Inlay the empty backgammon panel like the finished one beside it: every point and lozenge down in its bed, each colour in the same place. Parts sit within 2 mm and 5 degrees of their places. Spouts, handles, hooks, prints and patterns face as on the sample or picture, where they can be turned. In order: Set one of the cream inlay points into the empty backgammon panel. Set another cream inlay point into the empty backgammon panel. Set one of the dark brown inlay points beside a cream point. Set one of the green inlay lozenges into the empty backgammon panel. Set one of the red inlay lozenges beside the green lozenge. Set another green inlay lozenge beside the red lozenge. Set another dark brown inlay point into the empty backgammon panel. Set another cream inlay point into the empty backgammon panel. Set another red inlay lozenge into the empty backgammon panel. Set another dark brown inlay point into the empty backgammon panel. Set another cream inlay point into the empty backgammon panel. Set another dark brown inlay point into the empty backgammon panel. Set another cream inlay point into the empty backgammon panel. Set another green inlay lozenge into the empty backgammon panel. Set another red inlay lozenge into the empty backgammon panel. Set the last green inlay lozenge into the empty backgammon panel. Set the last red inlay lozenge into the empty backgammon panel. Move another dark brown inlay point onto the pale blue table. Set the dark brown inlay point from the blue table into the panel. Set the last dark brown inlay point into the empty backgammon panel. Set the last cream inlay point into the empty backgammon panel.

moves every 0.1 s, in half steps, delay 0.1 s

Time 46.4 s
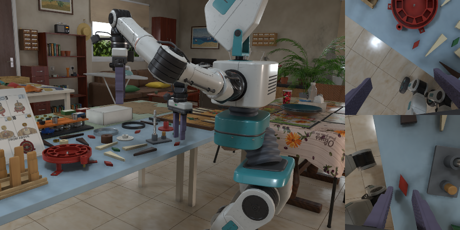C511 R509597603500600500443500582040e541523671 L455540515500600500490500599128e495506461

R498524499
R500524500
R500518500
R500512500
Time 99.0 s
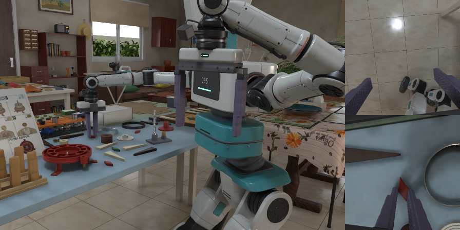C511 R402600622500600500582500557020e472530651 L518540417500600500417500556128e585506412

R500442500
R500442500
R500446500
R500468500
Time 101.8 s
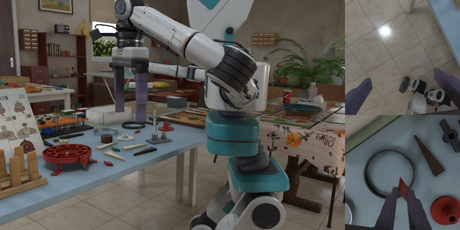C511 R459585687500600500598500520020e534526682 L471540450500600500450500586128e530506417

R580494539500478500500
R589496544498472499500
R593500545499468498500
R593506547501466498500
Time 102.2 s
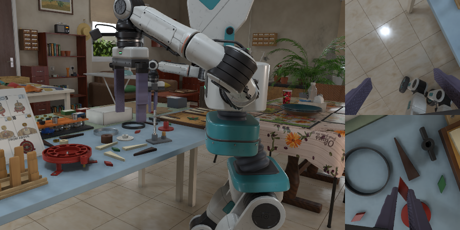C511 R478584696500600500592500539020e552526686 L471540450500600500450500586128e530506417

R593508547500466500500
R593510545498466499500
R591514545501466498500
R589516546501466498500
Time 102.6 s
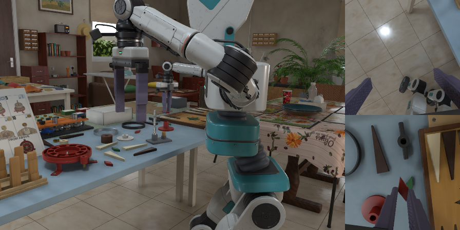C511 R498586706500600500579500562020e571525686 L471540450500600500450500586128e530506417

R591514547501466498500e572502487
R593512547500466500500e569504484
R593512545500466500500e566504481
R593512547500466500500e555496480
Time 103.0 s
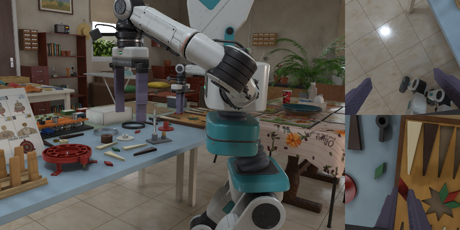C511 R519589716499600500560501580020e586525682 L471540450500600500450500586128e530506417

R591510547501466498500e552496479
R591512547501466498500e545498480
R587516544500468500500e538500482
R571520535500472500500e529502485
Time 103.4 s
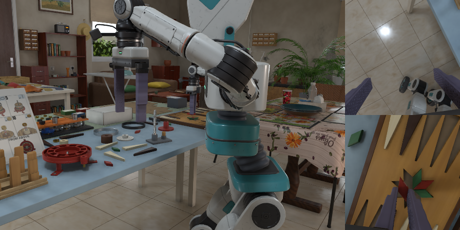C511 R539592726500600499538501592020e596525678 L471540450500600500450500586128e530506417

R549522524502478501500
R525520513502488499500
R509516507501494498500
hold
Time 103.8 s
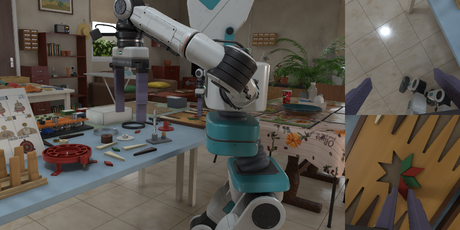C511 R546596730500600500528500596020e599525676 L471540450500600500450500586128e530506417

R500502500
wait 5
R498500499
hold
R498500499
hold
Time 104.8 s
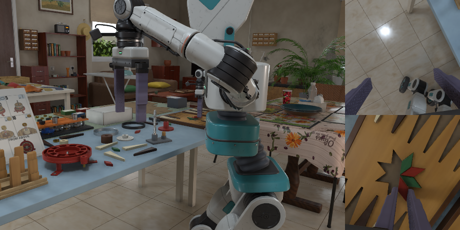C511 R546597730500600500527500596020e598525677 L471540450500600500450500586128e530506417

hold
R500502500
R500504500
R500506500
R500508500
R500510500
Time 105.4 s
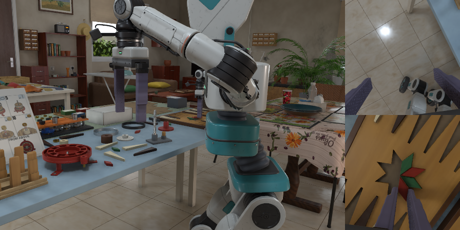C511 R546598730500600500527500596020e598525677 L471540450500600500450500586128e530506417

R500510500
R500510500
R500508500502500501510
R500504500502500501506
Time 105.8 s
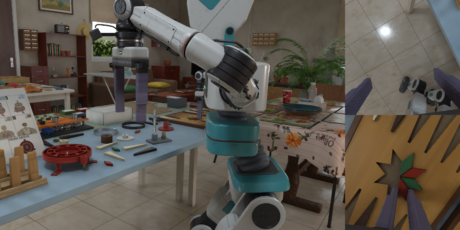C511 R546600730500600500527500596020e598526677 L471540450500600500450500586128e530506417

hold
hold
hold
hold
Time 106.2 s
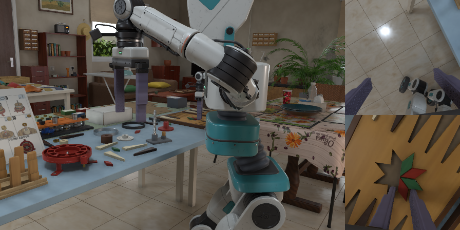C511 R546600730500600501527499596026e599526676 L471540450500600500450500586128e530506417

hold
hold
R500490500
R498478499
R488470497500502500500
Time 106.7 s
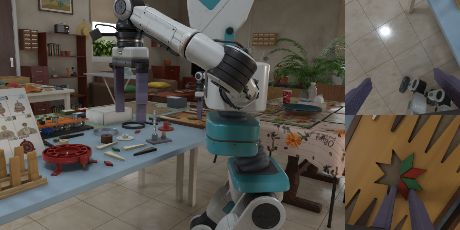C511 R546599730500600500527499596026e599525676 L471540450500600500450500586128e530506417

R475468493500504500514
R446470487500504500500
R419474479500506500500
R406482473498510499500
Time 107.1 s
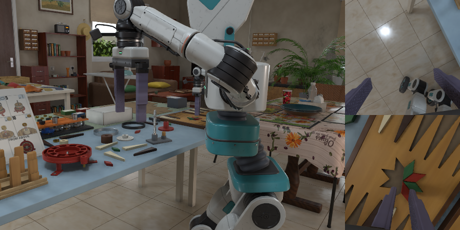C511 R539593728500600501530499595026e596524678 L471540450500600500450500586128e530506417

R402486472498512499500
R399488474500512500500
R399488474500512500500
R399486474500512500500
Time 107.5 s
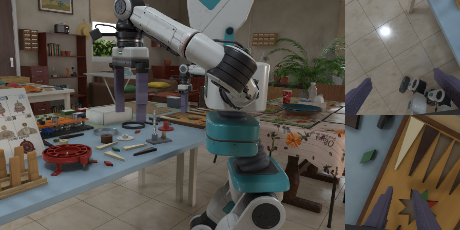C511 R515589721501600500539500592040e578524685 L471540450500600500450500586128e530506417

R399484474501512502500
R399484474501512502500
R401484474500510500500
R399488474500510500500
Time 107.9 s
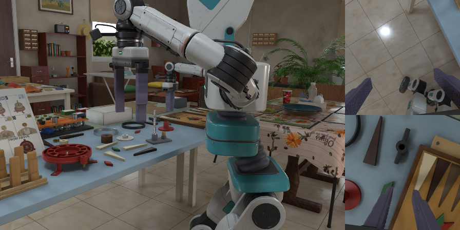C511 R496586716500600500546500589040e564526686 L471540450500600500450500586128e530506417

R401496474500512500500e411498491 Le500500500
R409520476502512501500
R419542479501510502500
R450556486499510502500
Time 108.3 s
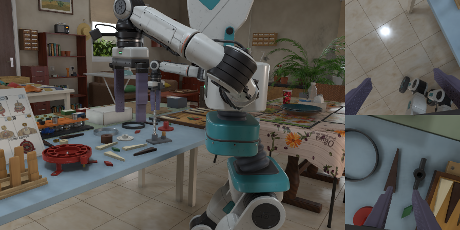C511 R472587710501600500554499584040e540527684 L471540450500600500450500586128e530506417

R476552495500508500500
R492536500
R498522499
hold
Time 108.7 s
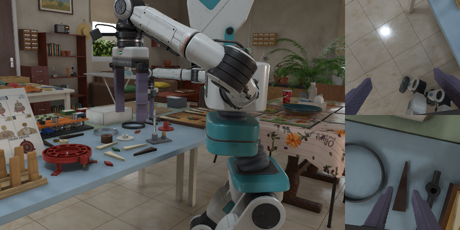C511 R467597709501600500558500581040e537529683 L471540450500600500450500586128e530506417

hold
hold
R498514501499502502496
R497528503
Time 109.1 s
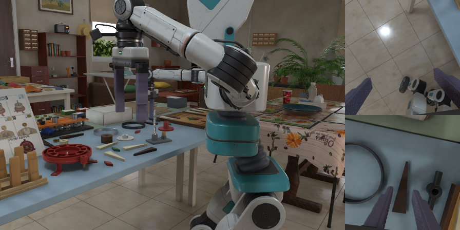C511 R467598709500600500558500581040e537529683 L471540450500600500450500586128e530506417

R499530502500500500500
R500522500
R500514500
R500508500
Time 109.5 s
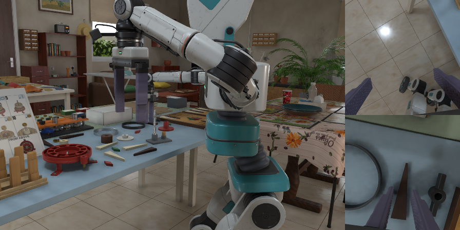C511 R467603709500600500558500581036e537531683 L471540450500600500450500586128e530506417

R500504500
hold
R500500500500500500476
hold
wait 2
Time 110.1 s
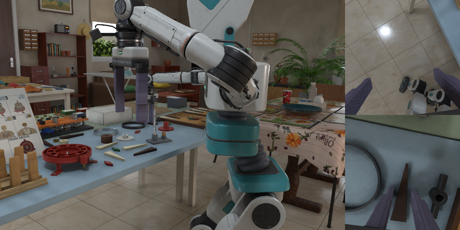C511 R466604709500600500558500581036e537531683 L471540450500600500450500586128e530506417

hold
hold
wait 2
R500480500
R502458501
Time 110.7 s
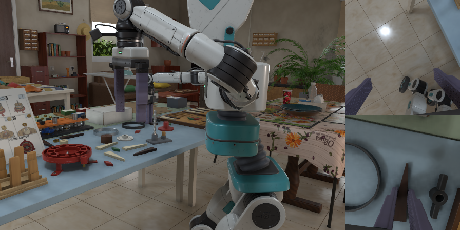C511 R466604709500600500558500581021e537531683 L471540450500600500450500586128e530506417

R510430501
R520416502
R546426507500502500500
R571450508
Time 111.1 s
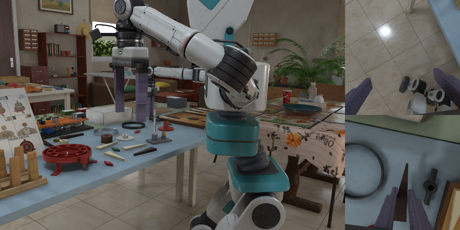C511 R470588709499600500558500581021e543527685 L471540450500600500450500586128e530506417

R588476511
R597496511499502498500
R601508512
R601510512
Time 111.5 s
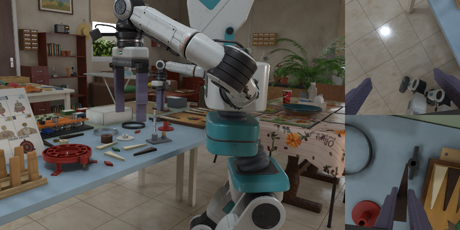C511 R490584712500600501560500580021e563526687 L471540450500600500450500586128e530506417

R601512510e594498491
R599512509e589500486
R599510511498502499500e585502480
R599510511
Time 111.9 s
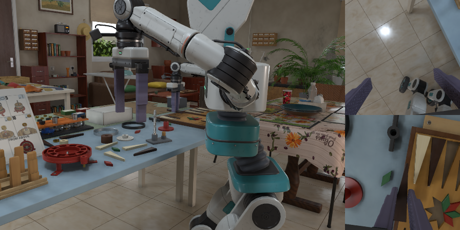C511 R509586714500600501560500580021e578525684 L471540450500600500450500586128e529507417

R599510511500502500500
R601508512
R601508512e571502464
R599510511e562506464
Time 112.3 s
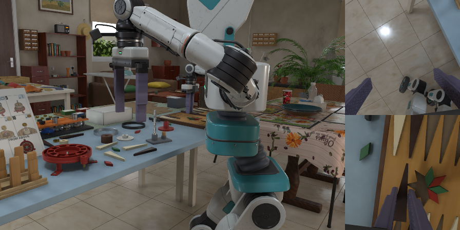C511 R531588716499600500561500579021e596524678 L471540450500600500450500586128e529506417

R599510511
R601510512501502498500
R599514511
R594520512
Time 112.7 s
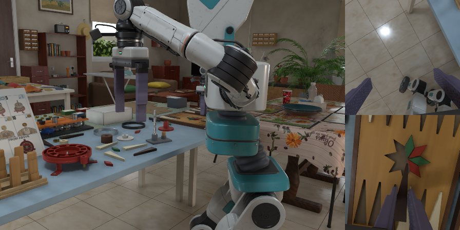C511 R553591719499600500561500579021e610525669 L471540450500600500450500586128e530506417

R574528509500502500500e531512471
R548530505
R524526503
R510516503
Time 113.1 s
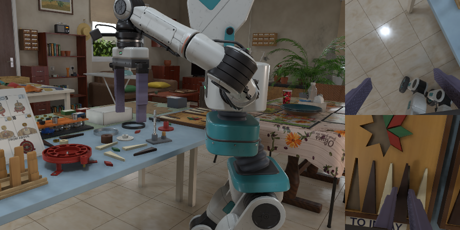C511 R570596720499600500562500578021e617527662 L471540450500600500450500586128e530507417

R502508501
hold
hold
R500500500
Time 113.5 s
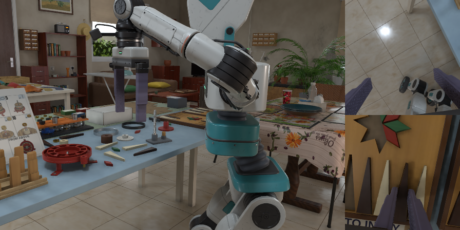C511 R571599721500600500562500578021e617527661 L471540450500600500450500586128e529506417

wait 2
R501504498498500499500
R501506498499500498500
R500504500
R499502502
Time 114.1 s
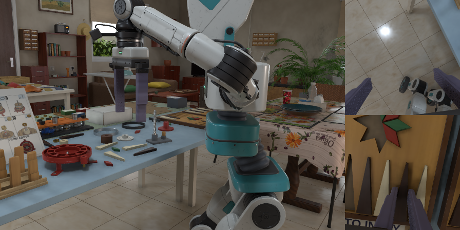C511 R571599720501600500562500578021e617527662 L471540450500600500450500586128e529506417

R500502500
hold
R500502500
R500504500499500502510
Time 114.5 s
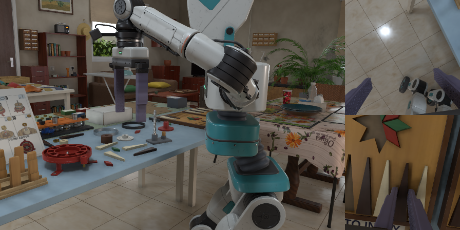C511 R571600720501600500562500578021e617527662 L471540450500600500450500586128e529506417

R500502500499500502505
hold
hold
hold
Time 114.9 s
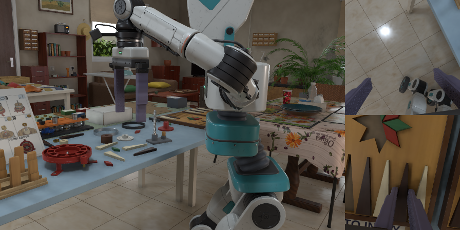C511 R571600720500600500562500578031e617528662 L471540450500600500450500586128e529506417

hold
hold
R499488502
R498478501
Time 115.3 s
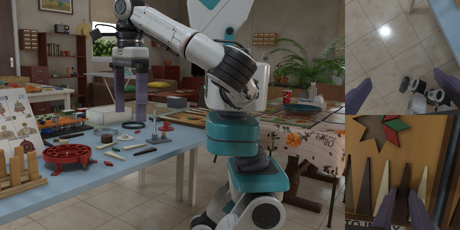C511 R571600720500600500562500578026e617528662 L471540450500600500450500586128e529506417

R498484501
hold
R500500500
hold
R500500500500500500481
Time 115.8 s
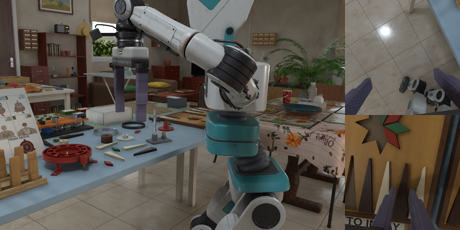C511 R571597721500600500562500578026e617527662 L471540450500600500450500586128e529506417

hold
R500500500
hold
hold
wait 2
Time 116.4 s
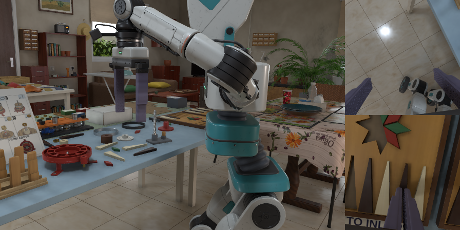C511 R570597721500600500562500578004e617526662 L471540450500600500450500586128e529506417

R500506500
R500512500
R500518500
R502522499
R502526499
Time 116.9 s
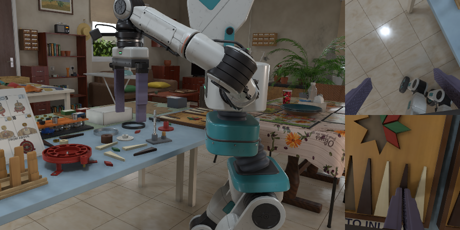C511 R570599721500600500562500578004e617527662 L471540450500600500450500586128e529506417

R502528499
R502530499
hold
hold
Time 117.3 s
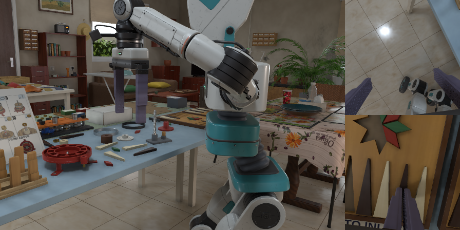C511 R570599721500600501562500578004e617527662 L471540449500600501450500586128e530506417

R502508499
R501488498
R497468495500496500500
R486454490502490501536e503494497
R461454476500480500500
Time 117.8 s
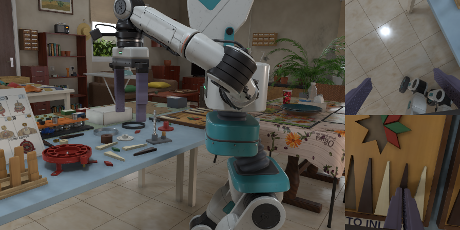C511 R570595720500600500560500580004e617526662 L471540450500600500450500586128e529506417

R436456463500472500500
R419466450500464500500
R412476444500460500500
R409486439498458499500
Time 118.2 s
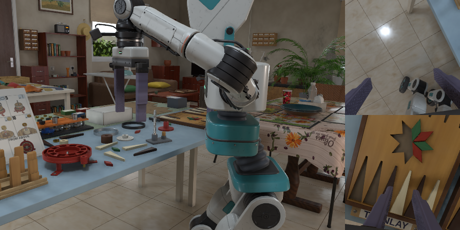C511 R555586711500600501540499591040e613523665 L471540450500600500450500586128e530506417

R410494437498458499500e464502531
R410498435498458501500e459510534
R411498433499458502500e450508536
R414500430500456500500
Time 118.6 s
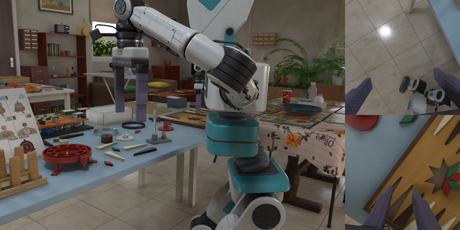C511 R538585699500600500513500599040e607524671 L471540450500600500450500586128e529506417

R416502428498458499500
R417500427498458501500
R419500425499458502500
R422500424499458502500
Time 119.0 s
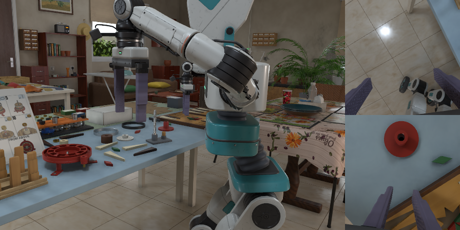C511 R517585681500600500476500597040e589524681 L471540450500600500450500586128e529506417

R422500422500458500500
R423500420500458500500
R425500419498458501500
R428500415498458501500
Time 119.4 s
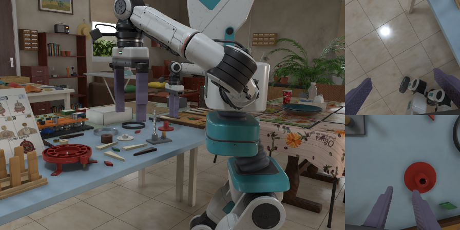C511 R499585664501600501447500585040e567525686 L471540450500600500450500586128e529506417

R431500414499458502500
R433502414500458500500
R435500413500458500500e392502484 Le500500500
R436500409499458502500e396496477
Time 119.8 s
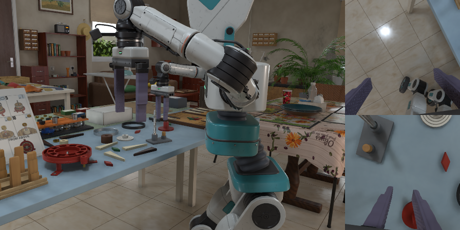C511 R486585647501600501425500566040e549527686 L471540450500600500450500586128e529506417

R439500408498458501500
R441500406498458501500
R444500405499458502500
R446500404499458502500
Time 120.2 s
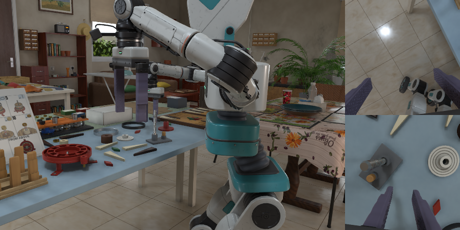C511 R472585627500600500408500539040e526527678 L471540450500600500450500586128e530506417

R449500402500458500500
R451500401500458500500
R454500400499458502500e427494427
R456500398498458501500e434490423
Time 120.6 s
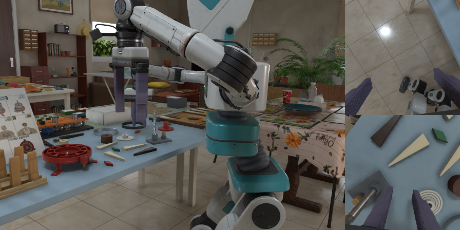C511 R460585603501600501400501503040e501527660 L471540450500600500450500586128e529506417

R458500399498458501500
R459500397499458502500
R461500395499458502500
R465500396498458501500
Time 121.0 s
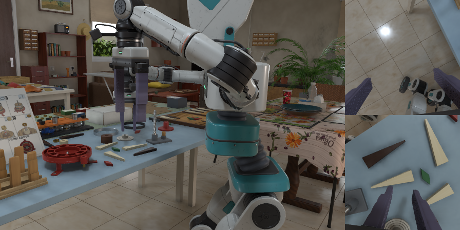C511 R451585583501600501403501475040e491527645 L471540450500600500450500586128e529506417

R467502397498458501500
R469518404499458502500
R475538418499460502500e486510419
R485550450498466501500e494518455
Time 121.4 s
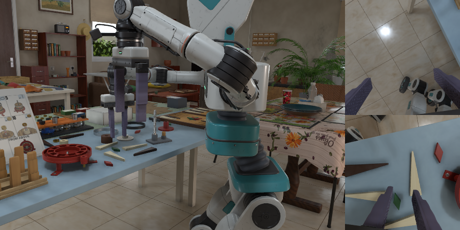C511 R443587558501600501419501442040e483528618 L471540450500600500450500586128e530506417

R493552479497476503500e498524485
R497540495499486502500e502518501
R498522499499492502500
hold
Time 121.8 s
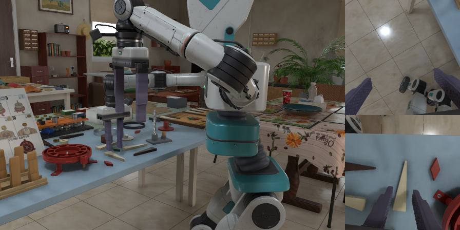C511 R442596553500600500429500430040e483531616 L471540450500600500450500586128e530506417

hold
hold
hold
R502516499500502500496
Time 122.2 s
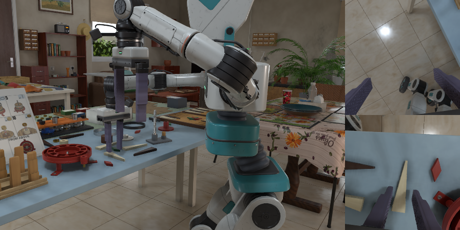C511 R442597553500600500430500429040e483531616 L471540450500600500450500586128e529506417

R506528500
R504528499
R502522501
R500516500
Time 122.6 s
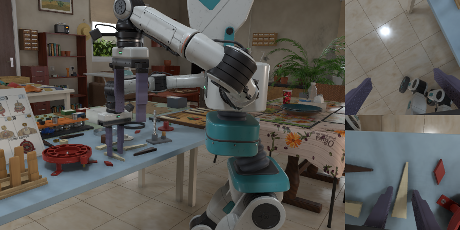C511 R443603553500600500429500429036e483534616 L471540450500600500450500586128e529506417

R500508500
R500504500
hold
R500500500
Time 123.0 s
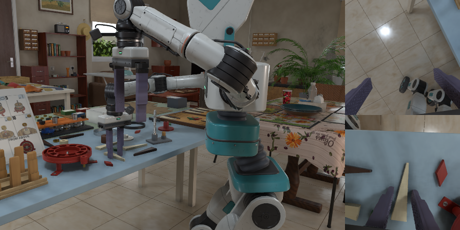C511 R443604553500600500429500429036e483535616 L471540450500600500450500586128e529506417

R500500500500500500476
hold
hold
hold
hold
